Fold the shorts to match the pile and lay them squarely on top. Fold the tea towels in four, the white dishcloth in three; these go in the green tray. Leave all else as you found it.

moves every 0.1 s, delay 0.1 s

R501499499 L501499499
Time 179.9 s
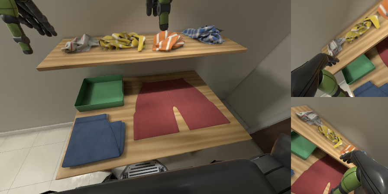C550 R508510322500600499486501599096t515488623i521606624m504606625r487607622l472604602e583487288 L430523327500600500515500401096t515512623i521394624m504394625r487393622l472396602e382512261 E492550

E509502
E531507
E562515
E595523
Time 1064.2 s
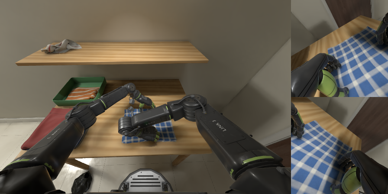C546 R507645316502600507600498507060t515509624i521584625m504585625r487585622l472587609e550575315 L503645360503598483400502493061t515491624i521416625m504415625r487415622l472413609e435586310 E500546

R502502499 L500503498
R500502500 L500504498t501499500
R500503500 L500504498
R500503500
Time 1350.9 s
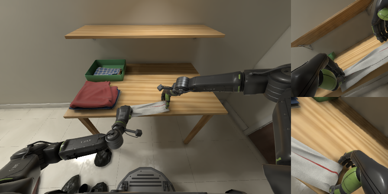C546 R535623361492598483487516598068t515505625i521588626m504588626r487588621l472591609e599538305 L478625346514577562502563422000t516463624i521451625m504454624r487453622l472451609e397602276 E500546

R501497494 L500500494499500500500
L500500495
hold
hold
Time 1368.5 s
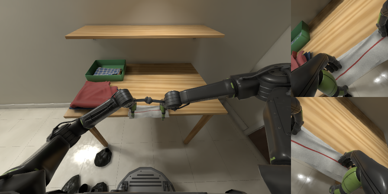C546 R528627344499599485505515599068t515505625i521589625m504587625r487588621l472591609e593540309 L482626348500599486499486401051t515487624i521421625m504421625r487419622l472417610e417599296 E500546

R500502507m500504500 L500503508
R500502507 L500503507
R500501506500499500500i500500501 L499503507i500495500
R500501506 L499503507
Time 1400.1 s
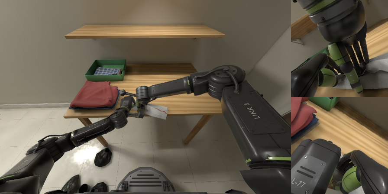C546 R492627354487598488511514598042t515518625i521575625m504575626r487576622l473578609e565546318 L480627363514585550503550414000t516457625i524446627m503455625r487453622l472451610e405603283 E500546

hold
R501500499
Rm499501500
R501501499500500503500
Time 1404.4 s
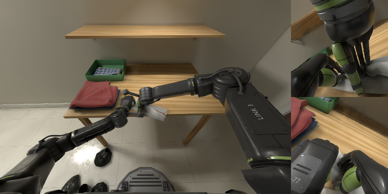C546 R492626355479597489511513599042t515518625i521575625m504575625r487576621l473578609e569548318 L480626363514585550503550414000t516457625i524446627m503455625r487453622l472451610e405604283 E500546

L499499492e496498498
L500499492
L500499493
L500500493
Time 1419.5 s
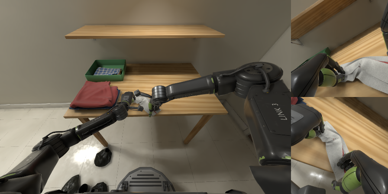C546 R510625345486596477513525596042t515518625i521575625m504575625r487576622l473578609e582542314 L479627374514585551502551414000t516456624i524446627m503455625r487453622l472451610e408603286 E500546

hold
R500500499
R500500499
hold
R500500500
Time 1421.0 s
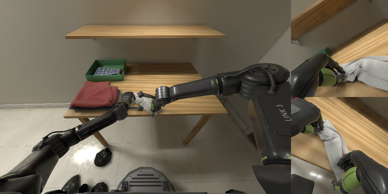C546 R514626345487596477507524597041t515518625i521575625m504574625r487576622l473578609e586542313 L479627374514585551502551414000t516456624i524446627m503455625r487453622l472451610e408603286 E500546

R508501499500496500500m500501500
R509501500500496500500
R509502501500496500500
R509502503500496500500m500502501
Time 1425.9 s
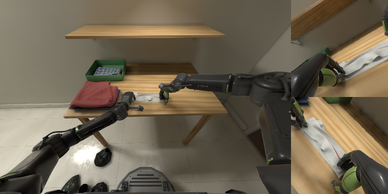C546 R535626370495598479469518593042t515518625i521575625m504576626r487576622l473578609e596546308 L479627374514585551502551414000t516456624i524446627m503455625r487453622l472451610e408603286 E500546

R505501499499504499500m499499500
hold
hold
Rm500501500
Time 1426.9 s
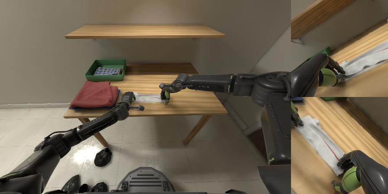C546 R536627369495598479473519594041t515518625i521575625m504575625r487576622l473578609e596545308 L479627374512585551506551414000t516456624i524446627m503455625r487453622l472451610e410604286 E500546

L499503499499494500500
L499503499499494500500
L499503499499494500500
L499503499499494501500
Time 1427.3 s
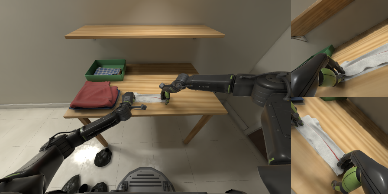C546 R536627369495598479473519594042t515518625i521575625m504575625r487576622l473578609e596545308 L479627374508585552514551415000t516456624i524446627m503455625r487453622l472451610e414606287 E500546

L499503499500494501500
L499503499500494500500
Rm500501501 L499503499499494500500
L499503499499494500500
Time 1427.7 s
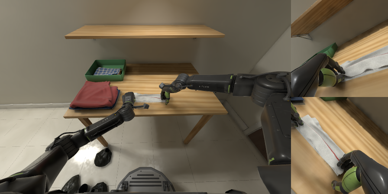C546 R536627369495598479473519594042t515518625i521575625m504575625r487576622l473578609e596545308 L479627374503585552521551416000t516456624i524446627m503455625r487453622l472451610e417608287 E500546

hold
hold
hold
R500500498m499501501 L499503498
R500501496 L499503495
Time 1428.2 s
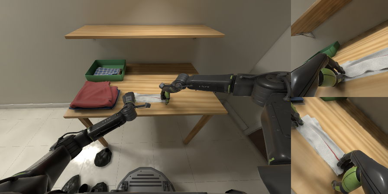C546 R536627369495598479473519594041t515518625i521575625m504575625r487576622l473578609e596545308 L479627374501585552525551417000t516456624i524446627m503455625r487453622l472451610e419609287 E500546

R500501494m499501501 L499504494
R500501493 L498504493
R500500493 L498505493
R500500493 L499505493
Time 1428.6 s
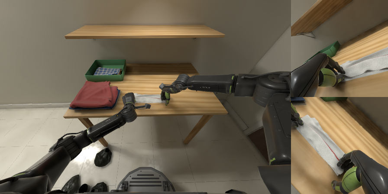C546 R536626368495598479473519595042t515518625i521575625m504576626r487576622l473578609e597545307 L478627372501585553525551417000t516456624i524446627m503454625r487453622l472451610e418609286 E500546

R500501492 L499506492499499501500
R500501491 L499506491
R501500491 L499507490t502477489i496517493m502506497
R500500490 L499507489t501483493i496514495m502505498
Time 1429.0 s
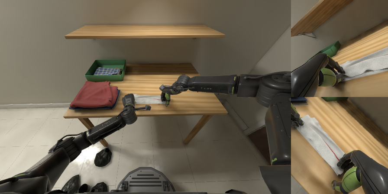C546 R536626365495598479473519595042t515518625i521575625m504576626r487576622l473578609e599544306 L478627369500585553525551418000t516455624i524446627m502454625r487453622l472451610e418610285 E500546

R500500490m501500500 L499508488t500488495i496511496m502504498
R500500489 L498508488t499494498i496508497m501503499
R500500489m500499499 L498509488
R500499489 L499509487
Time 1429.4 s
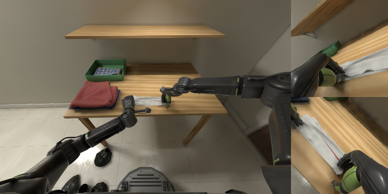C546 R536626360495598479473519595042t515518625i521575625m505576626r487576622l473578609e601544305 L478627365500585553525552418000t516455624i522444627m503451626r487452622l472451610e417611283 E500546

R499499489 L499510486
R499499489 L499510486
R499499489 L499511485
R499499488 L499511485
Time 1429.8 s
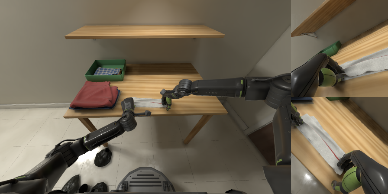C546 R536626356495598479473519594042t515518625i521575625m504575625r487576622l473578609e603543303 L478628361500584554525552418000t515454624i522444627m503450627r487452622l472451610e416612280 E500546

R499499489 L499512485
R500499490 L499512486
R500500490 L499512486
R499500490 L499512486
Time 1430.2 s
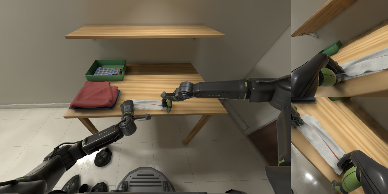C546 R536626351495598479474519595042t515518625i521575625m504575625r487576622l473578609e605543302 L478628356500584554525552419000t515454624i522443627m503449627r487451622l472451610e415614278 E500546

R499499491 L499512487
R499499492 L498512488
R499500493 L498512488
R499500493 L499512489
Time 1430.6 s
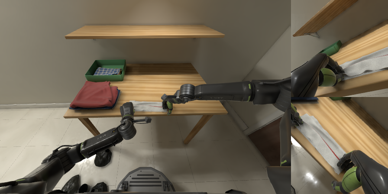C546 R536626348495598479474519595042t515518625i521575625m504575625r487576622l473578609e606543301 L478628352500584554525553419000t515454624i522443627m503449627r487451622l472451610e414614276 E500546

R500500493 L499511489
R500500494 L499511490
R499500494 L499511491
R499500495m500500501 L499511491
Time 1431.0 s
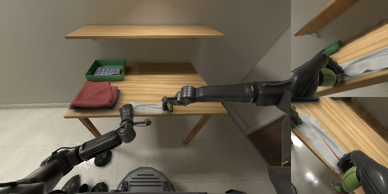C546 R536626345495598479473519595041t515518625i521575625m504575625r487576622l473578609e607544300 L478628349500584554525552419000t515454624i522443627m503449627r487451622l472451610e413615274 E500546

R499500496 L500510492
L500510494
hold
Rm501501500
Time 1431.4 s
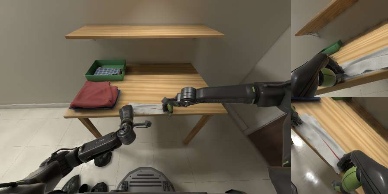C546 R536626344495598479474519595041t515518625i521575625m504575625r487576622l473578609e608544299 L478628348500584554525552418000t515454624i522443627m503449627r487451622l472451610e413615274 E500546

hold
L499509497
L499507497
R499501499 L500505497
L500504497
Rm499501501 L500503498
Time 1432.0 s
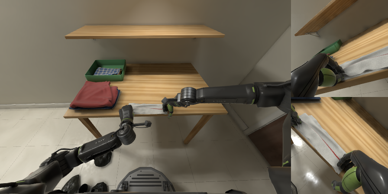C546 R536627344495598479474519595041t515518625i521575625m505575625r487576622l473578609e608544299 L478627347500585553525551418000t515454624i522444627m503450627r487452622l472451610e414615274 E500546

L500502498
hold
Rm500502501 Lt501493497i498511496
Lt501492497
Lt501491497i499512496m501507497
Lt501490496i499512496
Lt501488496i499513496
Rm500503501 Lt500494498i498510497m501506497
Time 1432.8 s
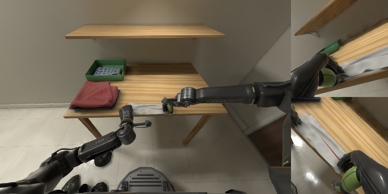C546 R536627344495598479473519595041t515518625i521575625m504574625r487576622l473578609e608544299 L478627347500585553525551418000t515454624i522444627m503450627r487453622l472451610e414615274 E500546

R500501498 L499502498
R500500497 L499502497
R500500495 L500502496t501492497
R500500494 L500503496t501491497i499511496
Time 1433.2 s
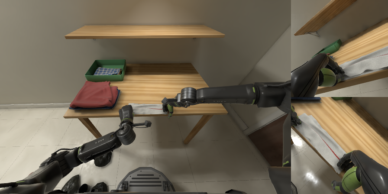C546 R536626343495598479473519595042t515518625i521575625m504576625r487576622l473578609e608544299 L478627346500585552525551418000t515455624i522444627m503451627r487453622l472451610e414615273 E500546

R500500493 L500503495t501490496m502506497
R500500493 L500503495t501491497
R500500495m500500501 Lt500494498i498510497m501505497
Lt500494498
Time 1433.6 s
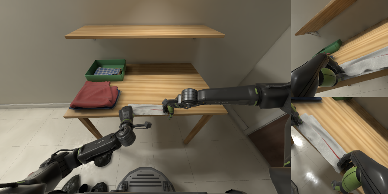C546 R536626341495598479473519595042t515518625i521575625m504577626r487576622l473578609e609544298 L478627345500585553525551418000t515454624i522444627m504450627r487453622l472451610e413616273 E500546

L500503498t500493497m501506497
Rm499499500 Lt501491497i499511496
Lt501490496i499512496m501506497
Lt501489496m501507497
R500498499t500508500i500494501m500492500r500493500l500492500 Lt501488495i498513495
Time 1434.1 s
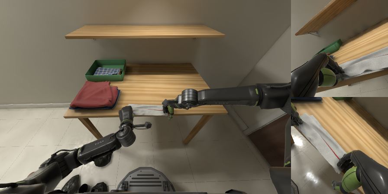C546 R536626340495598479473519595042t515518625i521575625m503575626r487576622l473578609e609544298 L478627345500585553525551418000t515454624i522444627m503450627r487453622l472451610e413616273 E500546

R500490499t500512500i500489501m501487500r500488500l500487500 L500502498t501487495m501507496
R501481499t500512500i500488500r500488500 Lt501491497i499511496m501506497
R503478499501501501500t500508499i500495499m500497499 Lt501490496i499512496
R506478499502501502500t500503500i500497500m500498500 Lt501489496m501507497
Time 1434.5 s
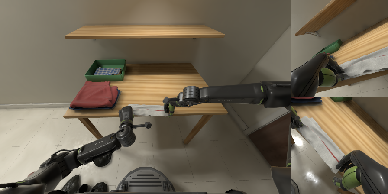C546 R537620340494598479474519595018t515531624i521563625m504563626r487563622l473565609e611541296 L478627345500585552525551418000t516454624i522444627m504450627r487453622l472451610e413616272 E500546

R510477500503502502500t501507498i500494499m500497499r500493500l500494500 Lt501488495i498513495
R515477501503502502500t501514495i499489497m500494498r501500500l500500501 Lt501487495i498514495m501508496
R520479501503502502500t500499500i500501500m500499500r500501500l500501500 Lt501485494
R523481501503502503500i500504501l500503500 Lt501484494i498515495
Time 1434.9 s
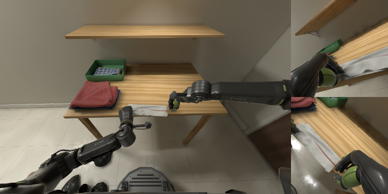C546 R543611341490598484476513596002t516540621i520556624m504560624r488561622l473564609e618539288 L478627345500585552525551418000t516454624i522444627m504450627r487453622l472451610e413616272 E500546

R525483502503502503500 Lt501483493i498516494m501509496
R526485502503502502500 L500501498t502482492
R525489502502502501500i500501500e513500478 Lt502481491i497517493m501509495
R523491502502502501500e511500480 L500502499t501480491m501509495
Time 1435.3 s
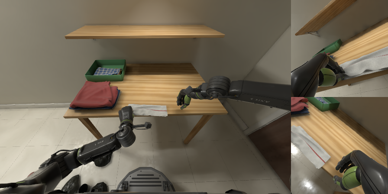C546 R554604342486598489479508597015t515532624i521562625m504562625r487562622l473565609e625539277 L478627345500585552525551417000t516454624i523444627m504450627r487453622l472451610e413616272 E500546

R513495501 Lt502479490i497518493
Lt502478490m501510495
Lt502477489i498519492
Lt502476488i497520492
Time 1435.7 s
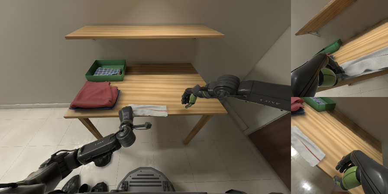C546 R558604343486598490480507598015t515532624i521562625m504562625r487562622l473565609e626540274 L478628345500585552525551418000t516454624i523444627m504450627r487453622l472451610e413616272 E500546

Lt502475487m500511494
L500501499t502474487i494519492
Lt502475487i491515493
R498499500 Lt503480490i493514494m503508496
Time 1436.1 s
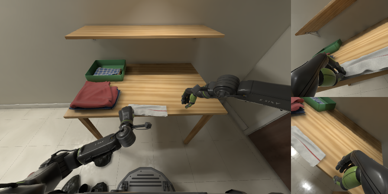C546 R558604342486598490480507598015t515532624i521562625m504562625r487562622l473565609e626540274 L478628345500585552525551417000t513451623i521447626m502451626r487453622l472451610e413616272 E500546

Lt505480490i498517493
hold
Lt505479489i500519492m502511494
Lt505478489i501520492
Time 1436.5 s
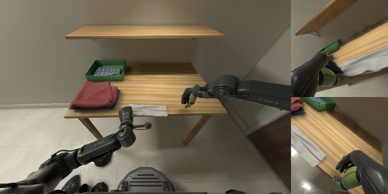C546 R558604343486598490480507598015t515532624i521562625m504562625r487562622l473565609e626540274 L478628345500585552525551417000t513451623i518445627m503450627r487453622l472451610e413616272 E500546

L499500500
R498499499500500501500 Lt505477488
R495499498499501503500 L500501500
R492499497498502505500 L500501499i492516492
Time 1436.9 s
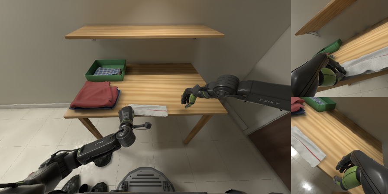C546 R557604342484598489480508598015t515532624i521562625m504562625r487562622l473565609e626540274 L478628345500585552525551417000t517450623i528447626m504454625r487453622l472451610e413616272 E500546

R488499496497504507500 Li491516493
R483499495496506511500
R479498494494507514500
R477497492493509517500 Li497520492
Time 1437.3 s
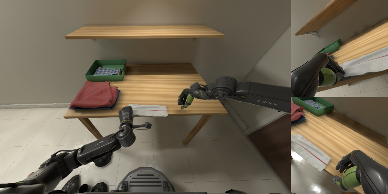C546 R550603340467593485487511599015t515532624i521562625m504562625r487562622l473565609e626541275 L478628345500585552525551417000t514449622i521444627m504453625r487453622l472451610e413616272 E500546

R473495491491511520500 Lt504480489i498521491
R471494490488512522500
R470491490486513524500
R469488491484515526500 Lt502480490
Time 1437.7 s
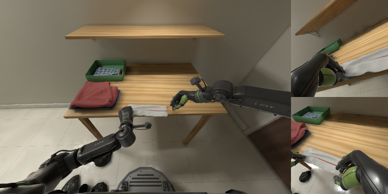C546 R536600336436574480499526597015t515532624i521562625m504562625r487562622l473565609e626544276 L478628345500585552525551417000t517449622i525444627m504455625r487453622l472451610e413616272 E500546

R469485491481516528500 Lt501484492i494518493m500505497
R471483492478517530500
R473481493475518531500 Lt502483491i495520492m501506497
R476479495473518532500 Lt503485493i498520493m501505498
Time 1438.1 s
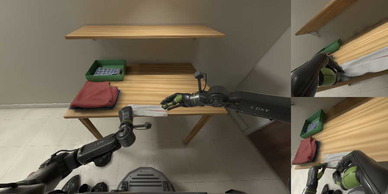C546 R522591333406530484505558582015t515532624i521562625m504562625r487562622l473565609e626548277 L478628345500585552525551417000t514448622i522443627m503455624r487453622l472451610e413616272 E500546

R479478497470519533500e501513501 Lt503484492i498520492
R484477500467519534500e500515499 Lt502486493i497519493
R488478502464518535500e499515500 Lm501503498
R493480505462518536500e500513499 Lt503485492i497519492
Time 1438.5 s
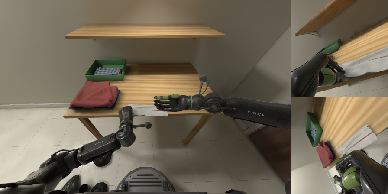C546 R514579334403477512484588545015t515532624i521562625m504562625r487562622l473565609e626554277 L478627345500585552525551417000t515448622i525444627m503456624r487453622l472451610e413616272 E500546

R498484507460517535500e500514498 Lt502483491m502504497
R502487509459516536500e499515498 Li494519492
R505492510458516537500e500514498 Lt502482490m501505497
R508496509458515537500 Lt502481490i492519492
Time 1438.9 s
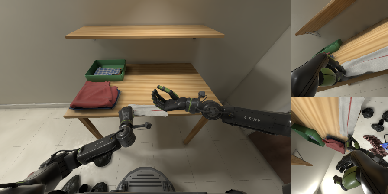C546 R517573340435452558440580499015t515532624i521562625m504562625r487562622l473565609e626560276 L478628345500585552525551417000t517448622i528445627m505455624r487453622l472451610e413616272 E500546

R511501509458515538500 Lm500506497
R513505509459514538500e500515495 Li494520491
R514509507460513538500e500513495 Li500522491
R515513505462514538500e500512495
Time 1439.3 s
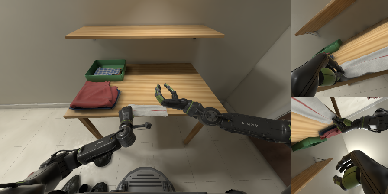C546 R524576346475476594405525481015t515532624i521562625m504562625r487562622l473565609e626566274 L478627345500585552525551417000t515446621i527446626m503456624r487453622l472451610e413616272 E500546

R515516503463514538500 Li493518492
R514517502466513537500
R513519500468513536500 Lt505483491i496520492
R513519498470514534500
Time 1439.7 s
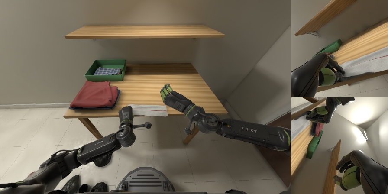C546 R532586347497522597407464506015t515532624i521562625m504562625r487562622l473565609e626571271 L478627345500585552525551417000t513446621i524445627m503455624r487453622l472451610e413616272 E500546

R512520496472514533500e500507495
R511519494474514531500 Li493518492
R511518494477514529500
R511518493479514526500
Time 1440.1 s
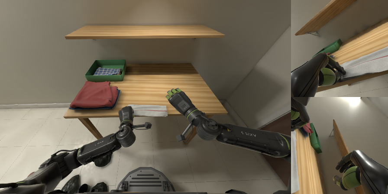C546 R538596344497558581438435544015t515532624i521562625m504562625r487562622l473565609e626575268 L478628345500585552525551417000t513445620i524446627m503456624r487453622l472451610e413616272 E500546

R509516493481514524500
R508515493484513521500 Li496519492
R507513493486512518500
R507511493488511516500
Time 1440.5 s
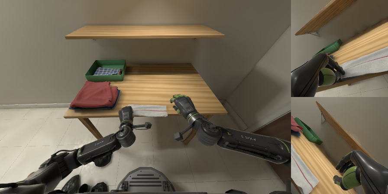C546 R542604341489575565472435571015t515532624i521562625m504562625r487562622l473565609e626578266 L478628345500585552525551417000t512444620i522445627m503455624r487453622l472451610e413616272 E500546

R505510494490510514500
R504507495492508511500
R503505496494506508500
R502504497496505505500
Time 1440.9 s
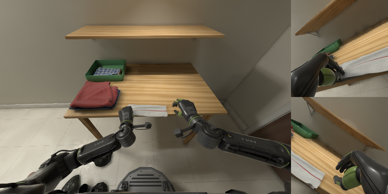C546 R544608338483580557493441581015t515532624i521562625m504562625r487562622l473565609e626579264 L478628345500585552525551417000t512444620i522445627m503455624r487453622l472451610e413616272 E500546

R501502498498503503500
hold
hold
hold
R495504498501500499500t500495500i500505500m500506500r500505500l500505500
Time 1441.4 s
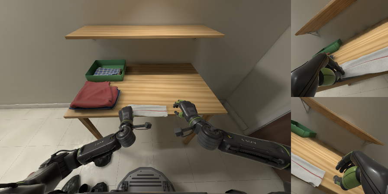C546 R544608337482581556497442582015t515532624i521562625m504562625r487562622l473565609e625580264 L478628345500585552525551417000t512444620i522445627m503455624r487453622l472451610e413616272 E500546

R492508495503500499500
R491509493504501500500e494512502
R490510493504501500500
R488511494504501500500
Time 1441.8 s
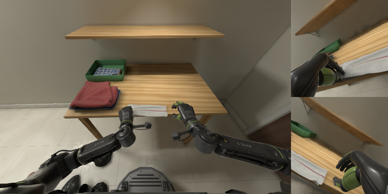C546 R541612335483578560498439579025t515527624i521567625m504567625r487567622l473569609e623585265 L478627345500585552525551417000t512444620i522445627m503455624r487453622l472451610e413616272 E500546

R488512494504501500500
R487512495504501500500
R487513497504501500500
R485514499505501500500
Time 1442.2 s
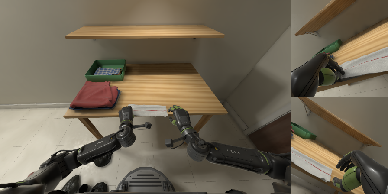C546 R536617333484574565499434575025t515527624i521567625m504568625r487567622l473570609e618594265 L478627345500585552525551417000t512444620i522445627m503455624r487453622l472451610e413616272 E500546

R483515499505500500500
R483514500504500500500
R484514500504501499500
R487513500504501500500
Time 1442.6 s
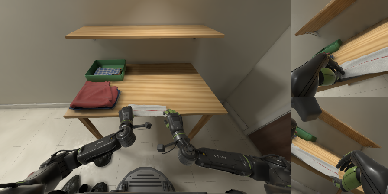C546 R529624333484570570499429570025t515527624i521567625m504568625r487567622l473570609e610603265 L478627345500585552525551417000t512444620i522445627m503455624r487453622l472451610e413616272 E500546

R490511501503501500500e490509503
R493509504502500500500
R496507507
R498505511499500500500
